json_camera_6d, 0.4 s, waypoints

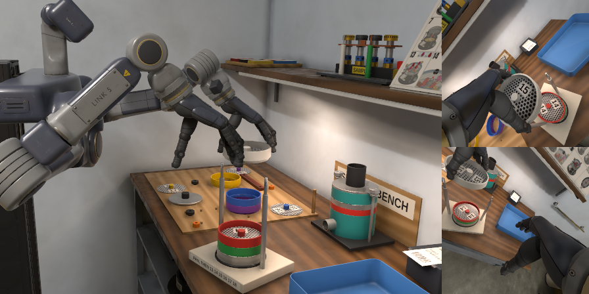R -29 27 877, -2 97 24, 97 -4 24, 96, tips 15 -12 123, 21 106 124, 4 106 125, -13 107 122, -28 104 102. L 66 6 1138, -1 97 24, -100 1 -8, 96, tips 15 19 120, 22 -114 120, 4 -113 122, -13 -110 120, -28 -106 101. Base. Camera 589, 2 -97 -24
{"right": {"position": [-0.029, 0.027, 0.877], "rotation": [-0.247, -0.235, 0.940, 0.969, -0.042, 0.244], "gripper": 0.096, "thumb": [0.015, -0.012, 0.123], "index": [0.021, 0.106, 0.124], "middle": [0.004, 0.106, 0.125], "ring": [-0.013, 0.107, 0.122], "little": [-0.028, 0.104, 0.102]}, "left": {"position": [0.066, 0.006, 1.138], "rotation": [0.083, 0.242, -0.967, -0.997, 0.008, -0.083], "gripper": 0.096, "thumb": [0.015, 0.019, 0.120], "index": [0.022, -0.114, 0.120], "middle": [0.004, -0.113, 0.122], "ring": [-0.013, -0.110, 0.120], "little": [-0.028, -0.106, 0.101]}, "base": [0.000, 0.000, 0.000]}

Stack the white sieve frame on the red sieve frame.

{"right": {"position": [-0.028, 0.027, 0.878], "rotation": [-0.249, -0.231, 0.940, 0.968, -0.043, 0.246], "gripper": 0.096, "thumb": [0.015, -0.012, 0.123], "index": [0.021, 0.106, 0.124], "middle": [0.004, 0.106, 0.125], "ring": [-0.013, 0.107, 0.122], "little": [-0.028, 0.104, 0.102]}, "left": {"position": [0.058, 0.101, 1.138], "rotation": [0.091, 0.242, -0.966, -0.996, 0.010, -0.091], "gripper": 0.096, "thumb": [0.011, -0.005, 0.125], "index": [0.020, -0.093, 0.126], "middle": [0.005, -0.101, 0.124], "ring": [-0.011, -0.099, 0.123], "little": [-0.028, -0.106, 0.101]}, "base": [0.000, 0.000, 0.000]}
